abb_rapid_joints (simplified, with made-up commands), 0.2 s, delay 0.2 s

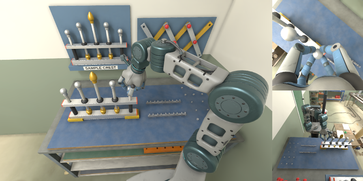R joints 38 -80 -3 96 3 65 135, 497 160 257, 29 23 -93, -7 -96 -26, 25, tips 0 -20 157, 22 0 157, 0 24 156, -22 0 156. Torso joints 585. Base. Head -4 43. Camera 20 157 683, 73 -5 -68, -6 -100 0
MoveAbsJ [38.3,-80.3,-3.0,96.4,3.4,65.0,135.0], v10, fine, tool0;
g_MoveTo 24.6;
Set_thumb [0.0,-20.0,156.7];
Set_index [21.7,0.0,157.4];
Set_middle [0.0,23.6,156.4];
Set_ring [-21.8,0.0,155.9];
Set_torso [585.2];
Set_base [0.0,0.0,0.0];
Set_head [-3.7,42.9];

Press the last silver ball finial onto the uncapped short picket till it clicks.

MoveAbsJ [37.4,-79.1,-2.5,94.8,3.1,67.4,135.0], v40, fine, tool0;
g_MoveTo 9.7;
Set_thumb [0.0,7.7,139.8];
Set_index [-20.2,0.0,127.5];
Set_middle [0.0,-16.2,129.6];
Set_ring [15.9,0.0,129.3];
Set_torso [584.0];
